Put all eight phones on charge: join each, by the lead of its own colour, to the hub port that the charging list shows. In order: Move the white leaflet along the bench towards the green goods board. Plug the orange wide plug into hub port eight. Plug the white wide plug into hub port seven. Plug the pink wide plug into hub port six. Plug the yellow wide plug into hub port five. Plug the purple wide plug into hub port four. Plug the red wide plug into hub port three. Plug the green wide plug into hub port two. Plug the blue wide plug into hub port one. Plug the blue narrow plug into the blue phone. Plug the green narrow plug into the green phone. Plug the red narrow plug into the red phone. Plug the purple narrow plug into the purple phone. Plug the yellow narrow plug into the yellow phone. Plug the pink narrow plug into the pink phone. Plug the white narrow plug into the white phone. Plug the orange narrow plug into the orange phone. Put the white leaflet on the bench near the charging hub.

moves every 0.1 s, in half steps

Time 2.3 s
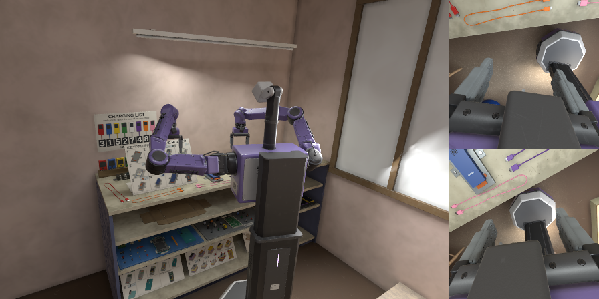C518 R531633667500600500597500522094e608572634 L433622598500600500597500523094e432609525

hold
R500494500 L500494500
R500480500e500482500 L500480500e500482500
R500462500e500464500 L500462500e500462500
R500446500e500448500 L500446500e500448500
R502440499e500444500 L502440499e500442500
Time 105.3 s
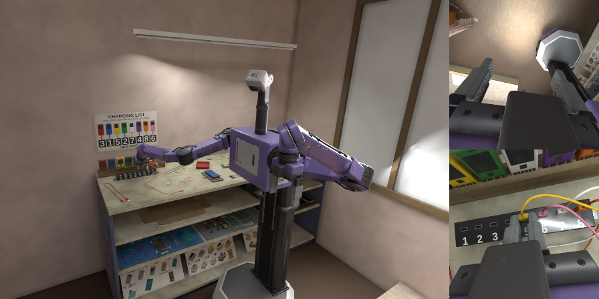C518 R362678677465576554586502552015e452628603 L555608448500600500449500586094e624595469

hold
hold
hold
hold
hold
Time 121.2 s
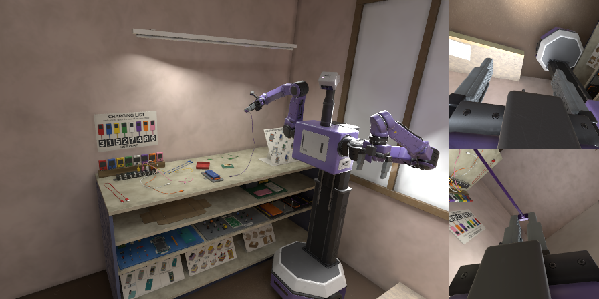C518 R540577702433530432552453429015e616536669 L657608508500600500449500586094e726595529

B568500499
B572500499
B574500499
B576500499
B577500499
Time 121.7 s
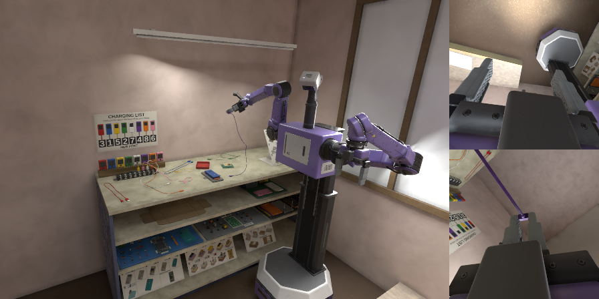C518 R508577683433530432552453429015e585536651 L625609490500600500449500586094e695595511

B578500499
B578500499
B577500499
B575500499
B573500499
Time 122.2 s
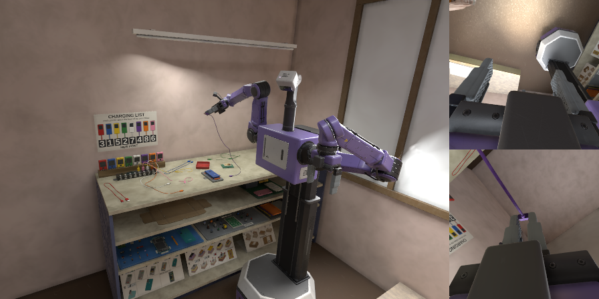C518 R475577664433530432551453428015e551536631 L591609470500600500450500586094e661595491

B570500499
B566500499
B561500500
B556500500
B551500500
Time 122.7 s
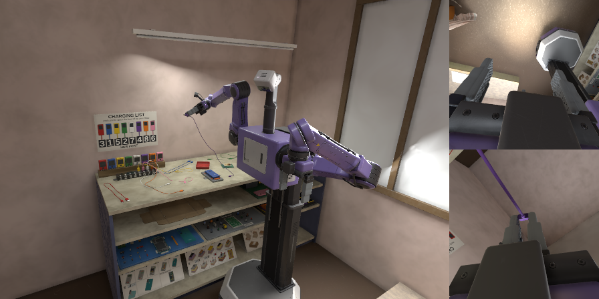C518 R446577648433530432551453428015e523536615 L562609453500600500450500586094e632595474

B545500499
B538500499
B531500499
B524500500
B517500500
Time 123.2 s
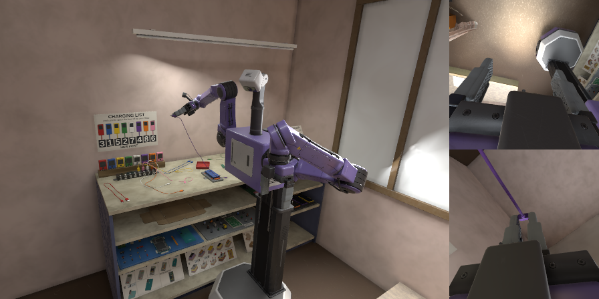C518 R430577639433530432551453428015e507536606 L546609444501600500450500587094e616595465

B509500500
hold
hold
hold
hold
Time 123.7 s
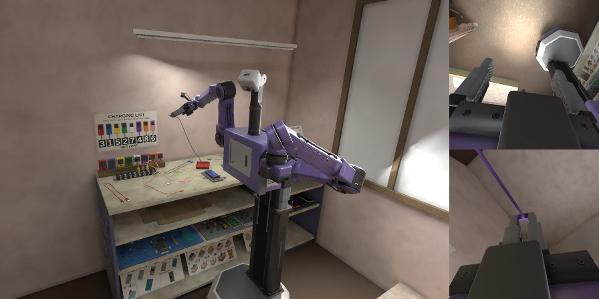C518 R429577638433530432551453428015e505536605 L544608443500600500450500587094e614595464

hold
hold
hold
hold
hold
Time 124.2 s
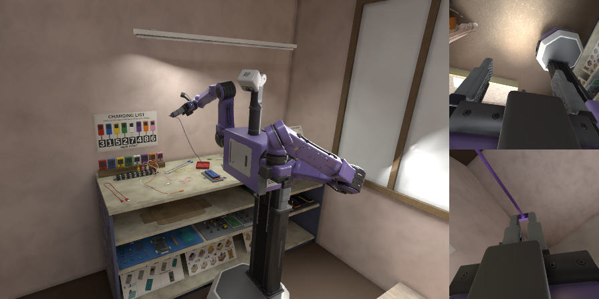C518 R429577638433530432551453428015e505536605 L544609443500600500450500587094e614595464

hold
hold
Re490502493
Re463510478
Re438518464
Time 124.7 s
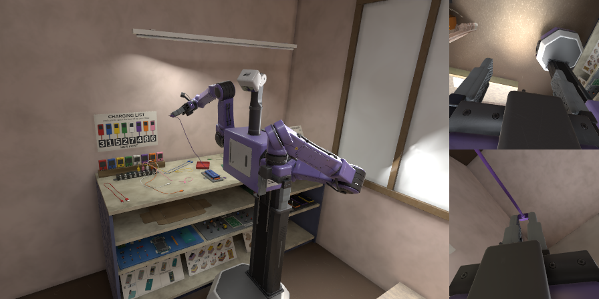C518 R429577638433530432551453428015e503537604 L544608443500600500450500587094e614595464

Re425526461
Re426528466
Re433528471
Re439528476
Re448526481
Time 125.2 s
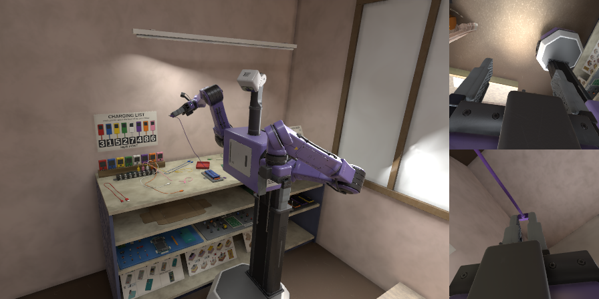C518 R429577638433530432551453428015e488543596 L544609443500600500450500587094e614595464

R497504502504500499500e455524484
R491512504513502498500e456528481
R480530510531502491500e448540471
R467552520551504484500e437558460
R456572528569502478500e432574454
